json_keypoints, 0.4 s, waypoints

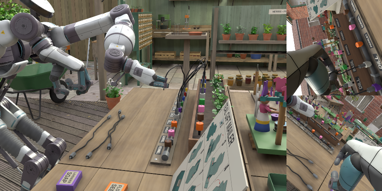R 599 -497 236, 0 0 -100, 98 17 0, 9, tips 24 37 133, 26 79 135, 9 54 93. L 855 -119 193, 70 60 -39, -65 76 0, 0, tips 25 -44 133, 27 -70 135, 9 -56 78. Base. Camera 1030 -1326 499, -21 94 -28, 98 22 -1
{"right": {"points": [598.2, -496.8, 356.4, 584.1, -499.8, 236.4, 613.0, -494.7, 236.4], "thumb": [24.1, 37.0, 133.0], "index": [26.2, 79.4, 135.1], "middle": [8.9, 54.3, 93.1]}, "left": {"points": [770.8, -190.6, 239.2, 848.8, -111.6, 192.6, 861.7, -126.9, 192.6], "thumb": [25.3, -43.6, 133.1], "index": [27.3, -70.3, 135.4], "middle": [9.1, -55.9, 78.3]}, "base": [0.0, 0.0, 0.000]}

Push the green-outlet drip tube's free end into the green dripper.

{"right": {"points": [598.2, -497.1, 356.0, 583.8, -500.1, 236.0, 613.2, -494.9, 236.1], "thumb": [24.0, 36.1, 132.8], "index": [26.2, 79.3, 135.1], "middle": [8.9, 54.3, 93.2]}, "left": {"points": [843.9, -183.3, 217.4, 932.6, -105.6, 192.9, 944.5, -121.7, 192.9], "thumb": [29.3, -70.6, 116.1], "index": [33.1, -44.3, 116.3], "middle": [9.1, -56.0, 78.4]}, "base": [-0.1, 0.0, 0.000]}
